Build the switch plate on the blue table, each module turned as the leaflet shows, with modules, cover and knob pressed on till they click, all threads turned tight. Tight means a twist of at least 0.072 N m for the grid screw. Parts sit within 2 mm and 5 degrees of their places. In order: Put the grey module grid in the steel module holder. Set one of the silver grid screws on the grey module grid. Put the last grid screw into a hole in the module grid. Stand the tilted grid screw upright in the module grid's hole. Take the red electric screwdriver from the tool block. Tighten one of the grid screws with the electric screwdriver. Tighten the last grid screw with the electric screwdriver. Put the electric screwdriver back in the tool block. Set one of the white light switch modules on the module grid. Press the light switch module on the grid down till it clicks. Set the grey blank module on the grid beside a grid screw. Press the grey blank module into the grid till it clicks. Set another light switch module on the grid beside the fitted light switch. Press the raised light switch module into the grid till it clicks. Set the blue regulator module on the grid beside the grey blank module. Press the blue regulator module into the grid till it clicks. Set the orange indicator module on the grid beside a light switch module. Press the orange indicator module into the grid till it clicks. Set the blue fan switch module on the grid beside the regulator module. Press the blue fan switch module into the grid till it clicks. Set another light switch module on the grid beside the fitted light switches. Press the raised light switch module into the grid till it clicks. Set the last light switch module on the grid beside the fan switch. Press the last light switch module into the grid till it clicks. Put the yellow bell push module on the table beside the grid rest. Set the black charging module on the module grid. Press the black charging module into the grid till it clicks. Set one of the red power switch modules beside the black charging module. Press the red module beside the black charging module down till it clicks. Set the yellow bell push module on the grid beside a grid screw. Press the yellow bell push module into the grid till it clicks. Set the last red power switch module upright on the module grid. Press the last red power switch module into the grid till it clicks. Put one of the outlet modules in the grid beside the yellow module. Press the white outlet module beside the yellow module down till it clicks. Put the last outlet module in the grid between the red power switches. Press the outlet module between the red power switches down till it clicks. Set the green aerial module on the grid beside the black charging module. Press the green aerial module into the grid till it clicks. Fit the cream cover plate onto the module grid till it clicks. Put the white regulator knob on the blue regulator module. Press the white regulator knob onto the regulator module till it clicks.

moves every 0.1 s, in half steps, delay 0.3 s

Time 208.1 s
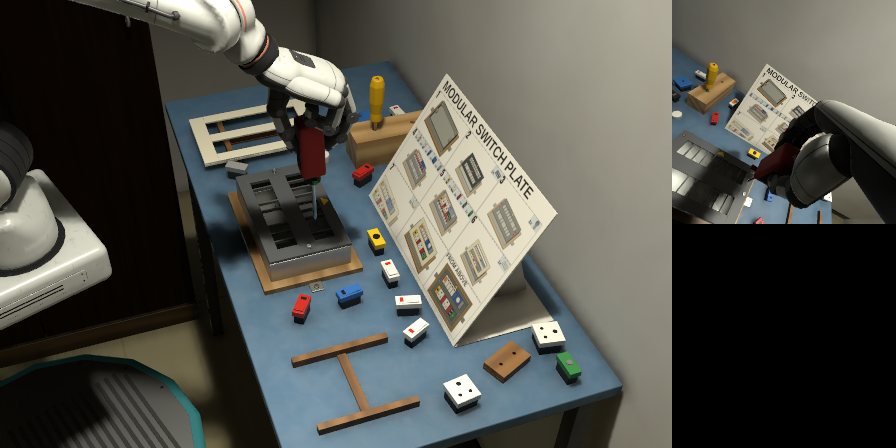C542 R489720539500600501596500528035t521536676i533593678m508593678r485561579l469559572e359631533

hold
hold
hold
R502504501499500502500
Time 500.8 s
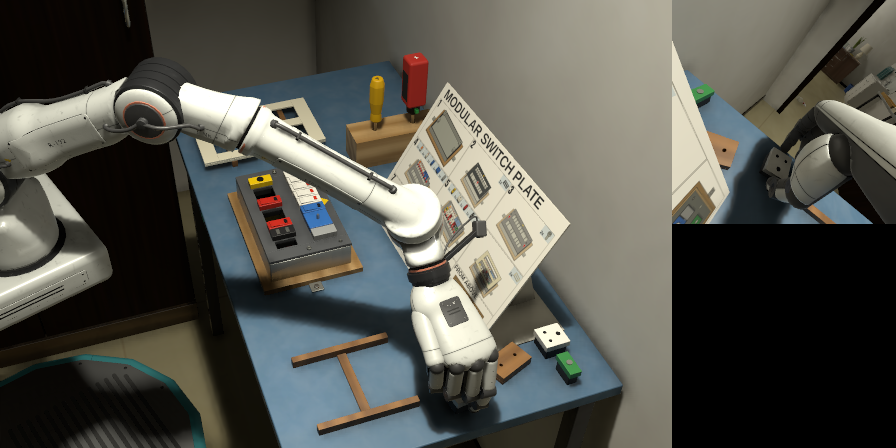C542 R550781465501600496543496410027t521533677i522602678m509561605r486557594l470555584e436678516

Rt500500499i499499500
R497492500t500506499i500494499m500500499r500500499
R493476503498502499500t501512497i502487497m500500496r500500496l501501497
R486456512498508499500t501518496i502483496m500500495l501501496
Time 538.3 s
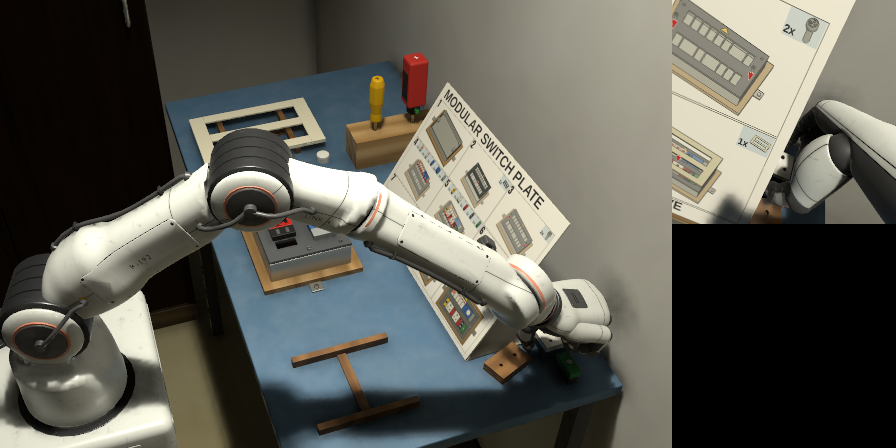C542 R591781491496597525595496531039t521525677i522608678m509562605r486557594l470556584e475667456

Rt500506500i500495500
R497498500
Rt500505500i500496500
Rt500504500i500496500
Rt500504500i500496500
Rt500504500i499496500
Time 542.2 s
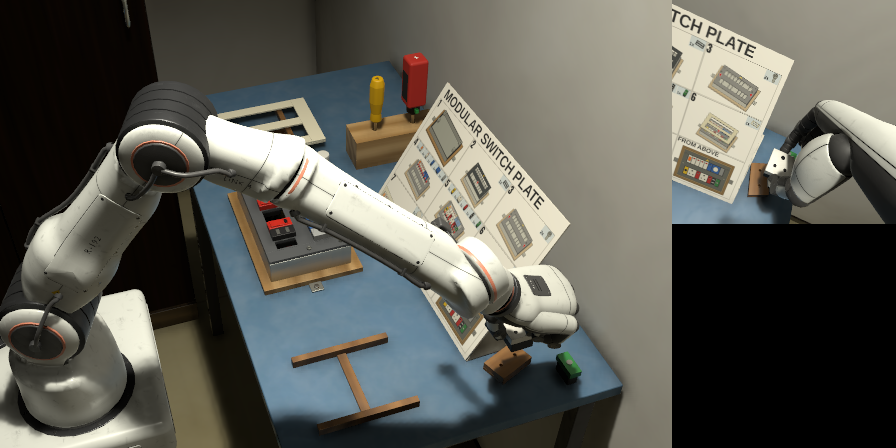C542 R566757475498597525595494530023t521536677i521597678m509564589r485561579l469560572e447642450

R408468522
R413468535
R418470549
R422472560
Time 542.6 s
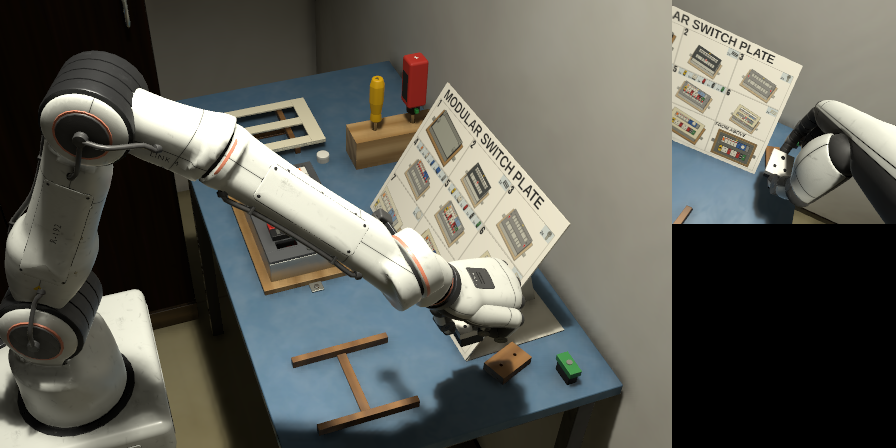C542 R545750475498597525595494530023t521536677i521597678m509564589r485561579l469560572e427634451

R425472566
R428474569
R433474572
R437476573
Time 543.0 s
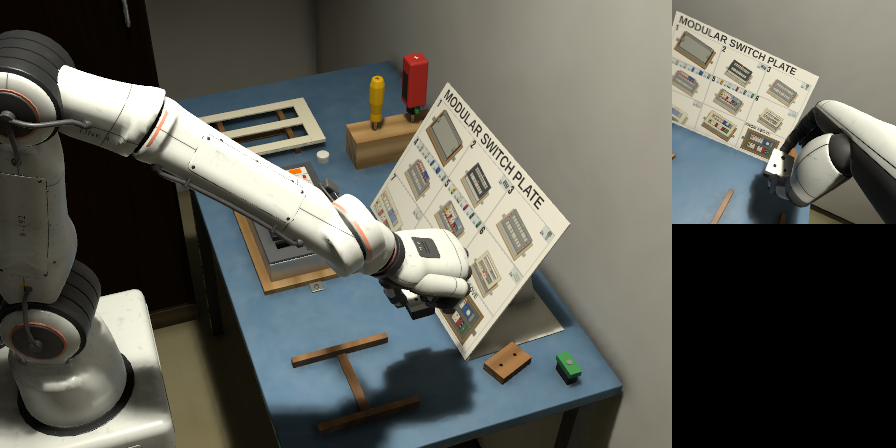C542 R528744486498597525595495530023t521536677i521597678m509564589r485561579l469560572e409631453

R438478579502498504500
R439482577
R441488578
R437494580
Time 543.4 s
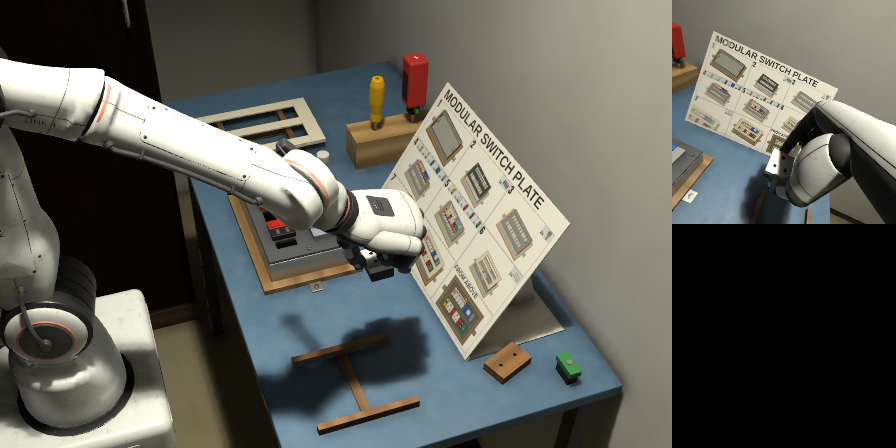C542 R514739501497597524595495530023t521536677i521597678m509564589r485561579l469560572e395631451

R442498576
R444500573
R443502572
R442502574502500501500
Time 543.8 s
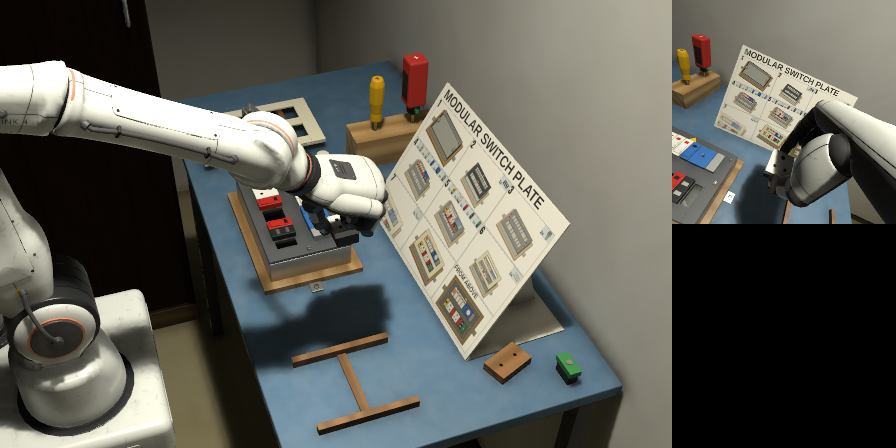C542 R500737518497597524595496531023t521536677i521597678m509564589r485561579l469560572e389632446

R444510570
R444520570
R445530569
R448540568
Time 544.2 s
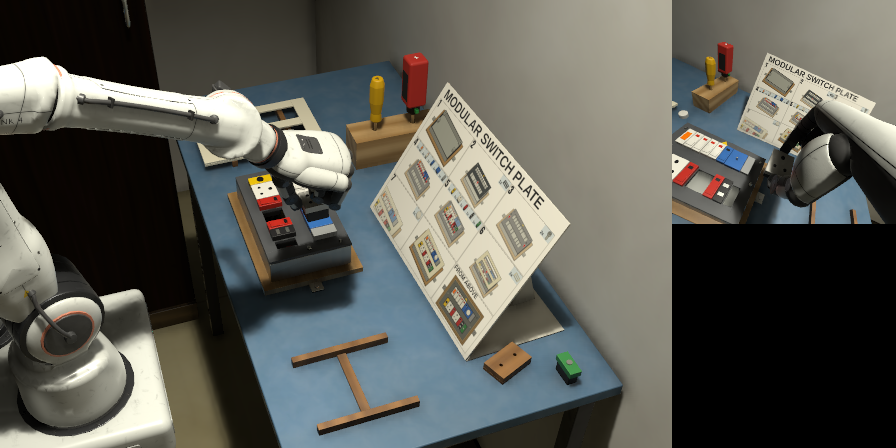C542 R488737534497597524595496531023t521536677i521597678m509564589r485561579l469560572e391632442

R454546563
R462550556
R471550546
R482548531
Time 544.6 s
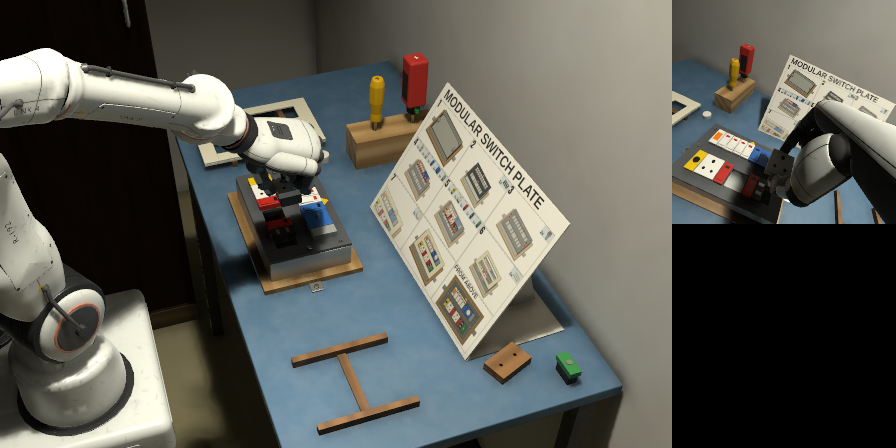C542 R477745549496597524595496531023t521536677i521597678m509564589r485561579l469560572e399631448

R490542520
R496534509
R502522501
R501510498
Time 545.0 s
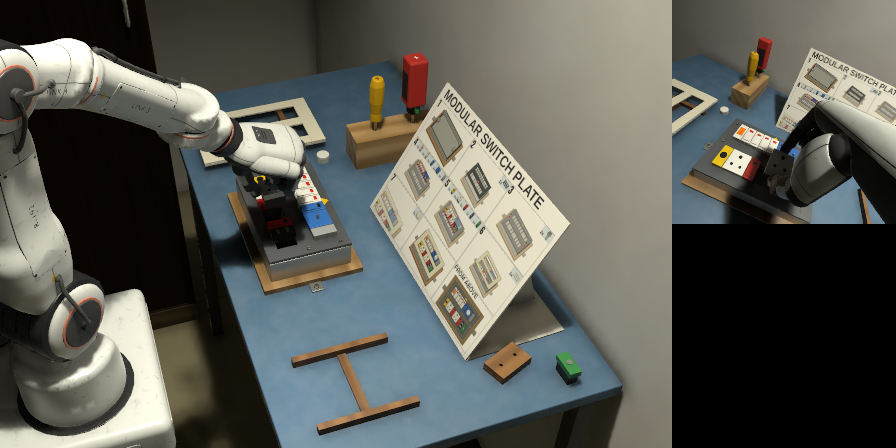C542 R471756558496597524595496531023t521536677i521597678m509564589r485561579l469560572e406631458

hold
hold
hold
hold
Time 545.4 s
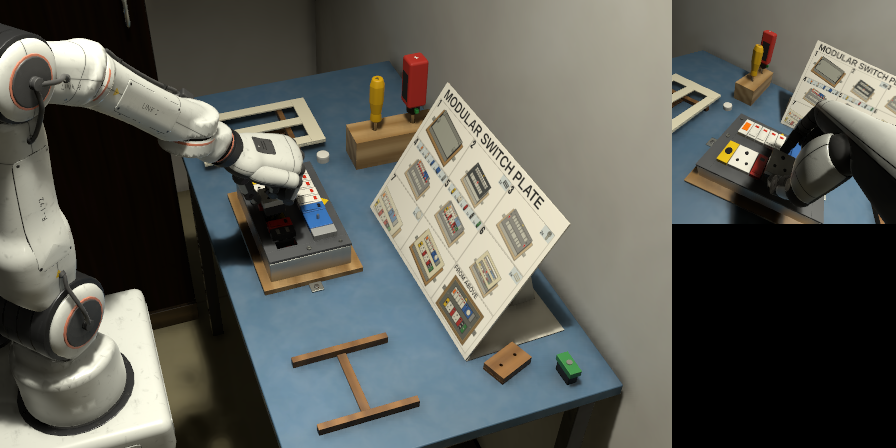C542 R471760559496597524595497531023t521536677i521597678m509564589r485561579l469560572e407631461

R501498496
R504498495
hold
R501498498
hold
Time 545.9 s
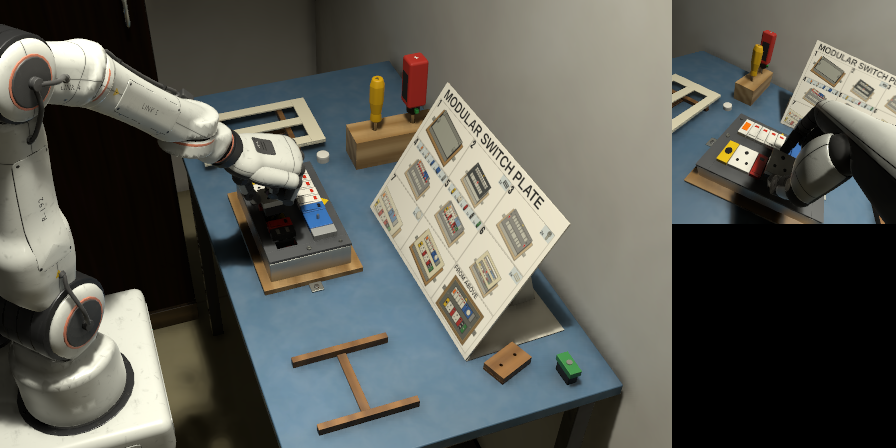C542 R471760559496597524595496531023t521536677i521597678m509564589r485561579l469560572e407631461

hold
R500502500499502502500
R502508501
R502510501497500500500
R501510498
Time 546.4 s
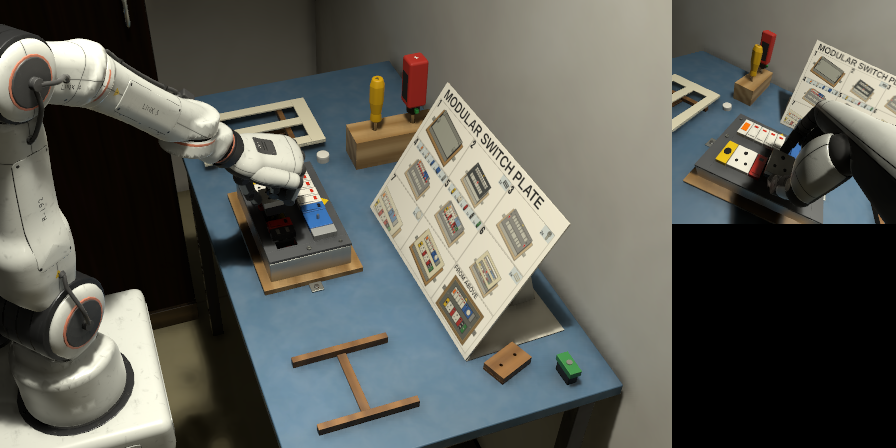C542 R471760559495597524595497531023t521536677i521597678m509564589r485561579l469560572e407631461

R500510497
R500510497
R500508497
R500504497
